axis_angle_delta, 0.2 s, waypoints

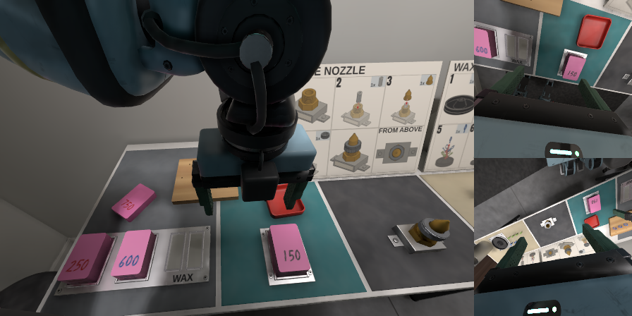R 297 -313 399, 0 0 -100, 0 100 0, 110. L 353 3 178, 1 -1 -100, 17 -99 1, 108. Base. Head 6 45. Camera 212 8 409, 71 7 -71, 10 -100 0

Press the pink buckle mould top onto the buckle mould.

done
